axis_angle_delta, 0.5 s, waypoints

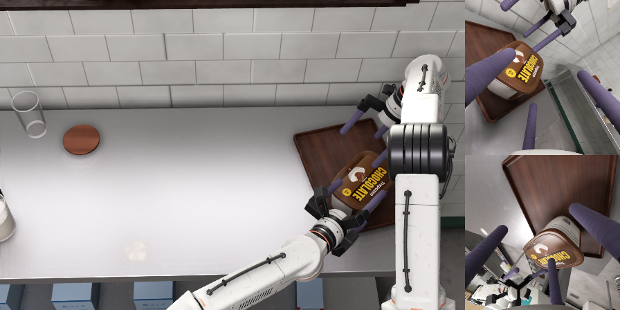R 474 -660 132, 22 40 -89, 1 -91 -41, 116. L 377 -505 154, 4 -97 -24, -56 -22 80, 116. Camera 82 265 1463, 38 -41 -83, -73 -69 1

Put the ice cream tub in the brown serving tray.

right position: -0.1 0.4 -0.9; rotation: 0.70 0.12 -0.70 1.6
left position: -0.2 -0.4 -0.6; rotation: -0.83 -0.16 -0.54 1.9
